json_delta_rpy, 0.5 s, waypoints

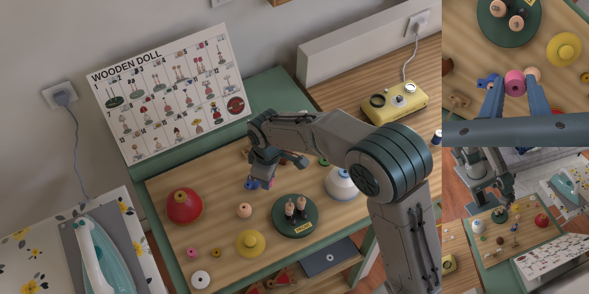R 523 -16 188, 0 0 -100, -48 88 0, 26. Camera 71 355 1201, 50 -28 -82, -60 -79 -10

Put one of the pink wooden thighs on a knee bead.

{"arm": {"position": {"x": -48.9, "y": -19.3, "z": -8.6}, "rotation": {"roll": -0.4, "pitch": 0.6, "yaw": -1.0}, "grip": 0.19}}
